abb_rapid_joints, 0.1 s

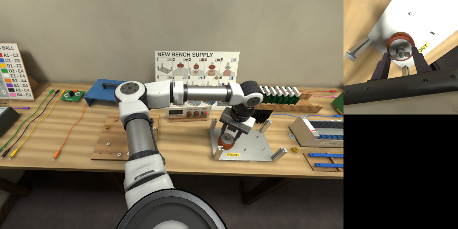R joints -24 91 90 116 89 90 -56, 608 -244 80, 0 0 -100, -59 -81 0, 46. Torso joints 669. Base. Head 0 48. Camera 249 0 609, 67 0 -74, 0 -100 0
MoveAbsJ [-24.4,90.6,89.8,115.8,89.2,89.9,-55.6], vmax, fine, tool0;
g_MoveTo 46.1;
Set_torso [668.8];
Set_base [0.0,0.0,0.0];
Set_head [-0.1,48.1];

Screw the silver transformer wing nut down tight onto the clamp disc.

MoveAbsJ [-23.7,90.8,89.5,114.3,88.9,90.1,-54.9], vmax, fine, tool0;
Set_base [-0.1,-0.1,0.0];
